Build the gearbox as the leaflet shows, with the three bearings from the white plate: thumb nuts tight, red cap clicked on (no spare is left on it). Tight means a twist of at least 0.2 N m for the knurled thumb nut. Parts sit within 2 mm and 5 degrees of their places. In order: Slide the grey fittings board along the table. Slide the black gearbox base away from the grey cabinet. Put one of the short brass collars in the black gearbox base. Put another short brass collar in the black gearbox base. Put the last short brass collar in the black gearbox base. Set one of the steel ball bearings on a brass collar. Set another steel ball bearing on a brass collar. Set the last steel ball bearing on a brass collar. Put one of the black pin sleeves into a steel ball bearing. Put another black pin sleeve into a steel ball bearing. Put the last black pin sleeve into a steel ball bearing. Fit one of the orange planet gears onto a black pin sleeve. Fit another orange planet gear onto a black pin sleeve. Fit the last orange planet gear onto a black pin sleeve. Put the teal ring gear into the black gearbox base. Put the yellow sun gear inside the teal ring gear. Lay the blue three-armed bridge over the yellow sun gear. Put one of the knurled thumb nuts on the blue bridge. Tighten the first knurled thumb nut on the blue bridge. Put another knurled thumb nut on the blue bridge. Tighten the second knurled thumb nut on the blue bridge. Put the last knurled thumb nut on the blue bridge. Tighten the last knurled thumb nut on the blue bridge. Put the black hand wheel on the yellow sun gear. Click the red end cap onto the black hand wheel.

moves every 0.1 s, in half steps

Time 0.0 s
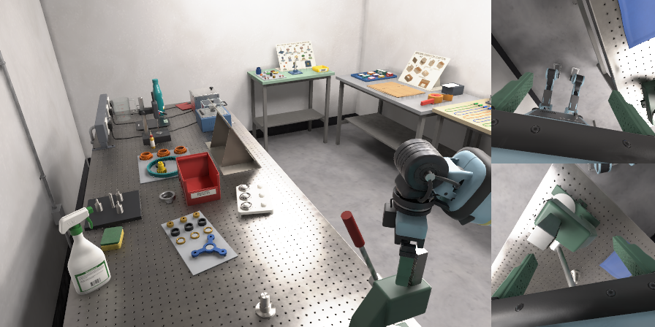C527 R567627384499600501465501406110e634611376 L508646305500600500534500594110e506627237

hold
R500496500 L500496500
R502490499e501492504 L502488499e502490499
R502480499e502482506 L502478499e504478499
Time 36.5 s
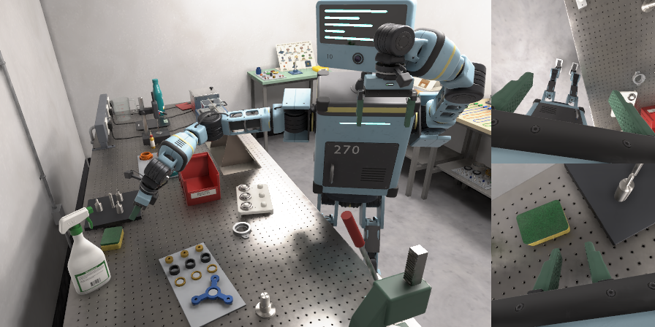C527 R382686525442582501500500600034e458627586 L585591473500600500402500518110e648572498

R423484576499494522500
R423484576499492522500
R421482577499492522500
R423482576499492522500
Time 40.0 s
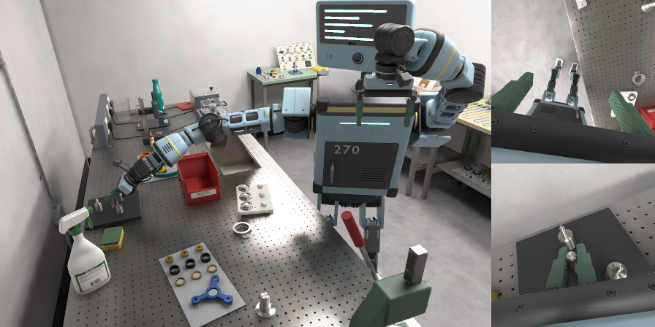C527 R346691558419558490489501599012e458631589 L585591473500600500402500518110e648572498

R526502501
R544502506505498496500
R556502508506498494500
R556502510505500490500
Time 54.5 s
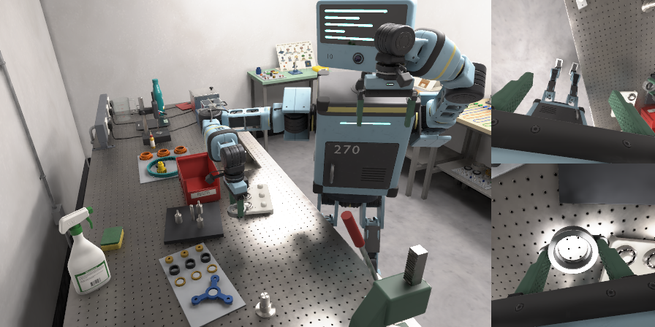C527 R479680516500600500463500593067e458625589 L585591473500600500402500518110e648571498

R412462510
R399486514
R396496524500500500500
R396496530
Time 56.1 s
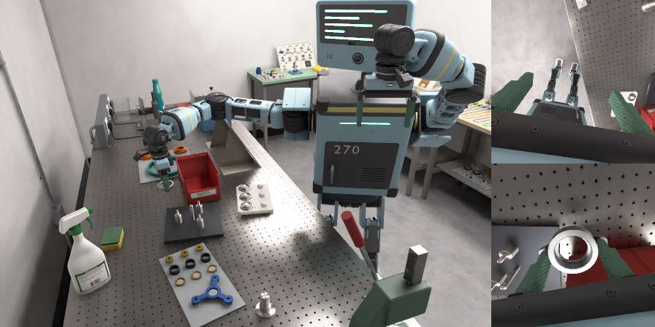C527 R407679563500600500463500593067e463616613 L585591473500600500402500518110e648572497

R474526588
R478540576
R485550552
R492558531
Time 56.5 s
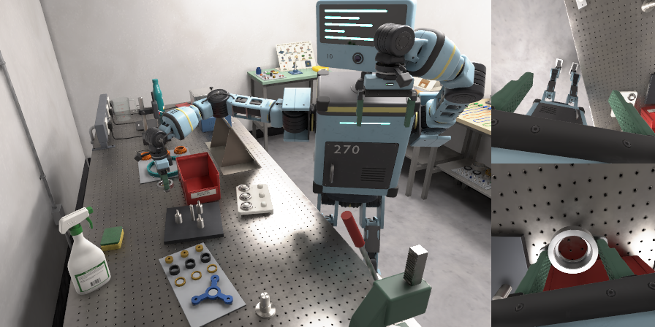C527 R403689578500600500463500593067e465615619 L585591473500600500402500518110e648571498

R498562511
R499560503
R500550500e493516487
R500536500e497512492
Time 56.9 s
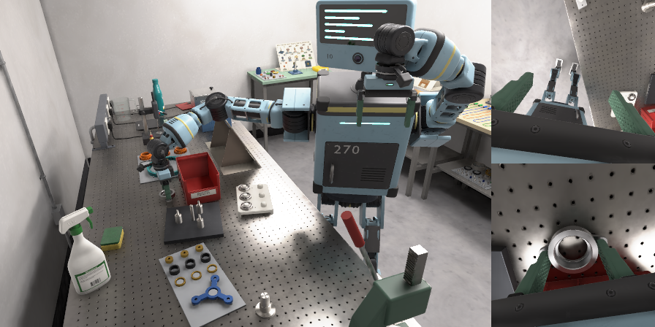C527 R403701578500600501463500593067e464618616 L585591473500600500402500518110e648571498

R500524500e498508494
R502516499
hold
R500506500
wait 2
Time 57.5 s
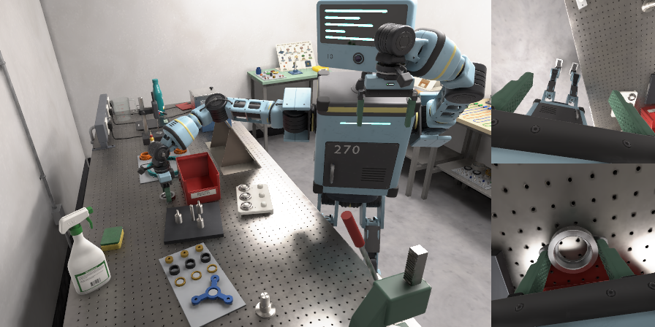C527 R403703578500600500463500593067e463619615 L585591473500600500402500518110e648572498

R498500501
hold
hold
hold
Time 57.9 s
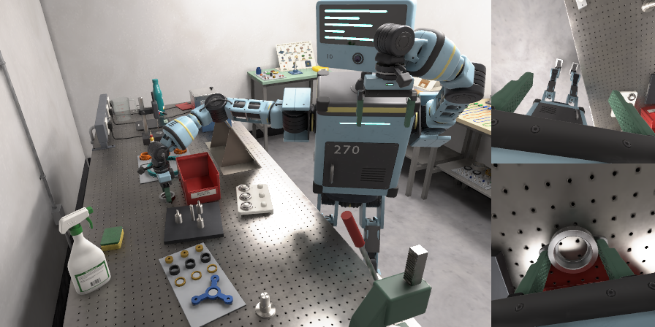C527 R402703578500600501463500593067e463619615 L585591473500600500402500518110e648572498

R502502499500500500510
R502502499500500500509
R500500500
R500482500
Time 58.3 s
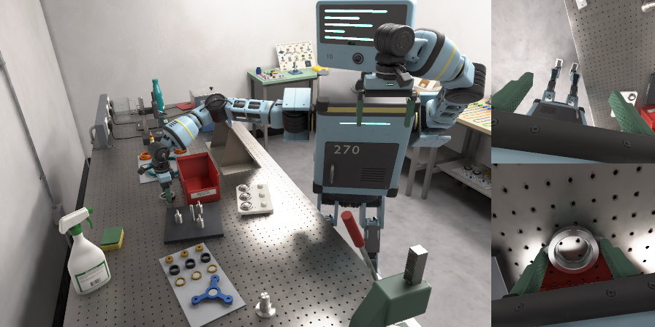C527 R402703578500600501463499593076e463619615 L585591473500600500402500518110e648572498

R501458497
R510440480500496500500
R523432456500490500486
R534440433500486500500
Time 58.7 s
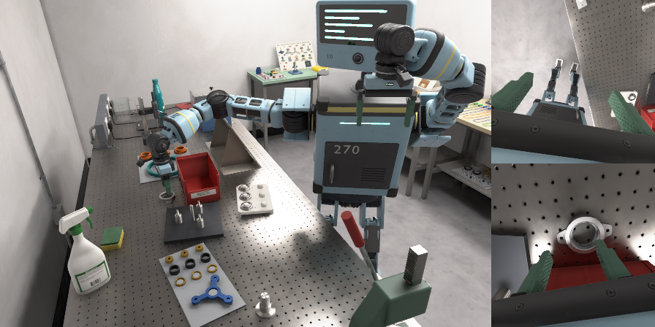C527 R406690572499600500458499591062e464616617 L585591473500600500402500518110e648571498

R541456418499484498500
R545464410499480498500
R544466408500480500500e488512472
R545466410500480500500e486516467
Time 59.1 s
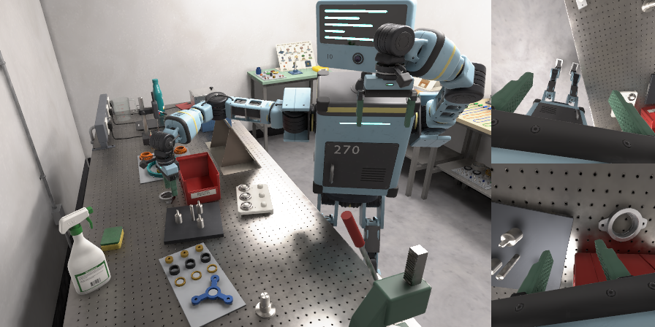C527 R416682552500600500446499584062e463616613 L585591473500600500402500518110e648572498

R546466407499480498500
R546472407499482498500
R546482407500480500500
R547496405500480500500
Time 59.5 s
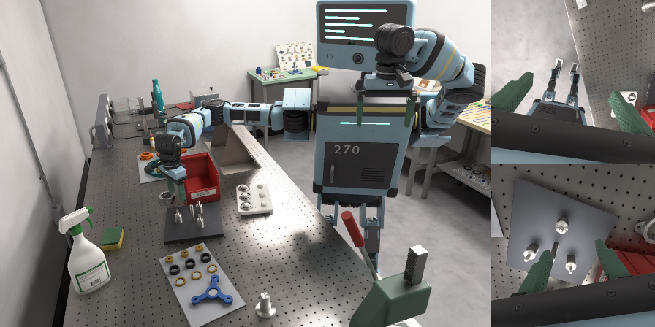C527 R426676532500600500434500575062e460620603 L585591473500600500402500518110e648571498

R547510405500480500500
R548520407500480500500
R546524407500480500500
R546526407500482500500
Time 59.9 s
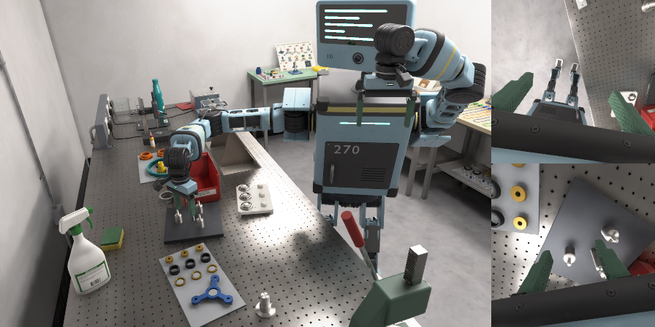C527 R436681512500600501423500564062e457625587 L585591473500600500402500518110e648571498

R546528407500482500500
R546528407500480500500
R546528407498480501500e513518417
R546526409498480501500
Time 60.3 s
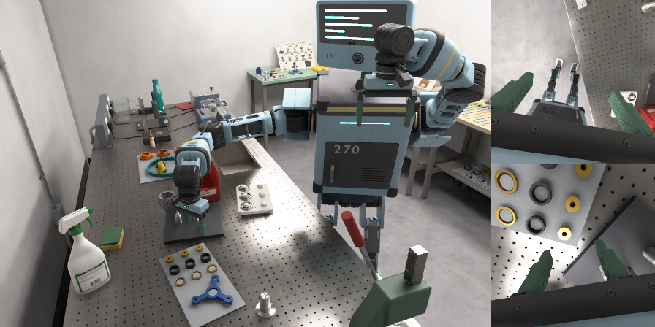C527 R447687491500600500415500552062e459630569 L585591473500600500402500518110e648571498

R546526409498480501500
R546530409500482500500
R545528410500482500500
R537522425500484500500
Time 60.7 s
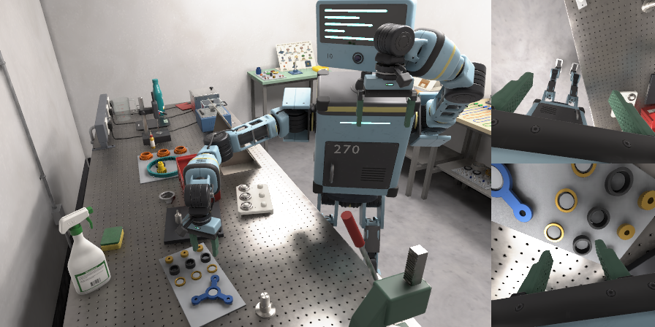C527 R457693472501600501408500539062e466635549 L585591472500600500402500518110e648571498

R527516446499488503500
R515508469
R504502488498498501500
R499500498
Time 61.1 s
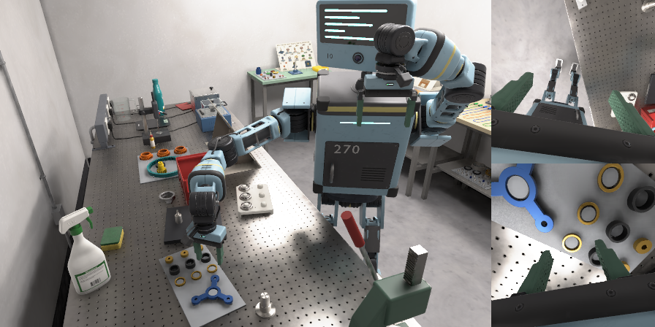C527 R459695466500600500407500536062e471636542 L585591473500600500402500518110e648571498

hold
R500500500500500500488
R503514501
R506536504
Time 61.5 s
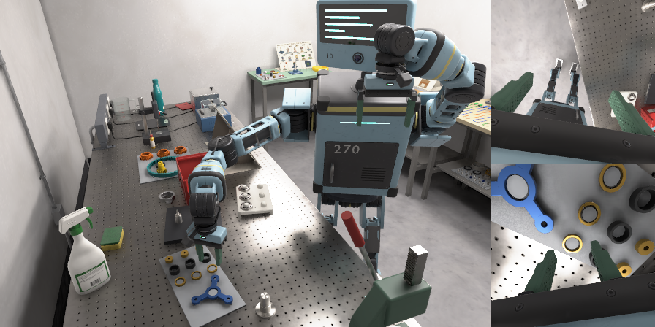C527 R460697466500600500407500536050e471637542 L585591473500600500402500518110e648571498

R506546504
R503540501
R500526500
R500514500
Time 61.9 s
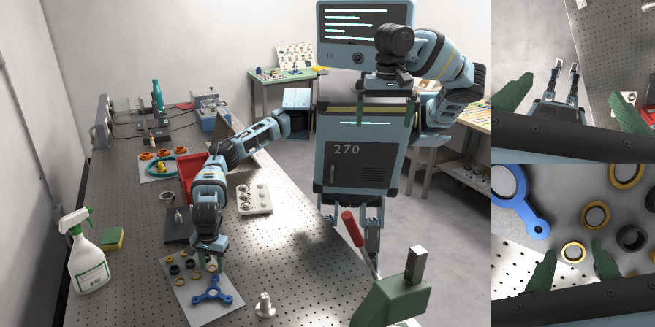C527 R460704466500600500407500536050e471640542 L585591473500600500402500518110e648571498

R500504500
hold
R500502500500500500473
hold
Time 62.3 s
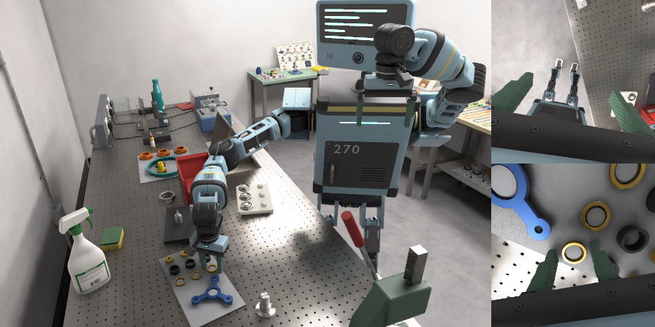C527 R461704466500600500406500535039e472640542 L585591473500600500402500518110e648571498

hold
hold
hold
R498484505
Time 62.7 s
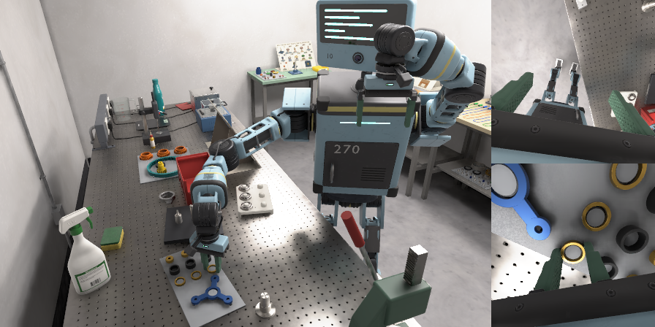C527 R461704467500600500407500535032e472640542 L585591473500600500402500518110e648571498

R494460508
R481448530
R464456561
R452466581
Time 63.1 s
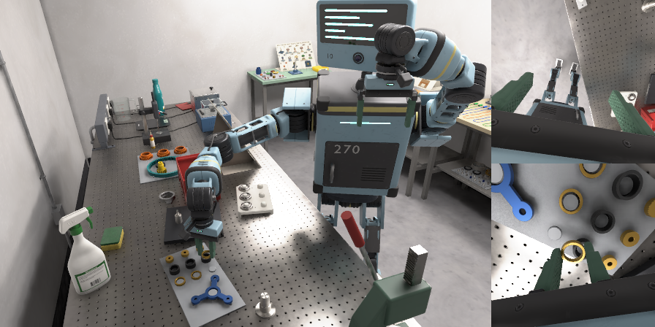C527 R455694476499600500407499536032e466636550 L585591473500600500402500518110e648571498

R448474586
R448478588
R450478588
R450478586
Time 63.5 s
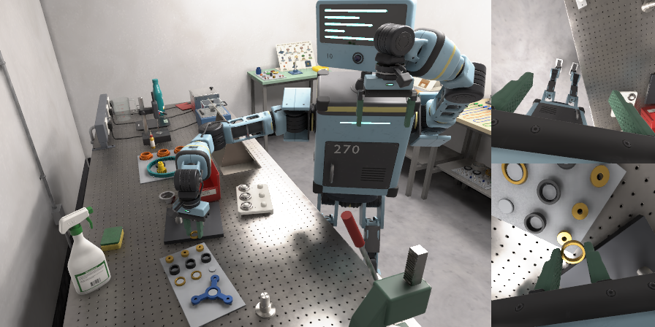C527 R443689495499600499406499535032e460632568 L585591473500600500402500518110e648571498

R448478586
R450476586501500497500
R450474586
R450482586
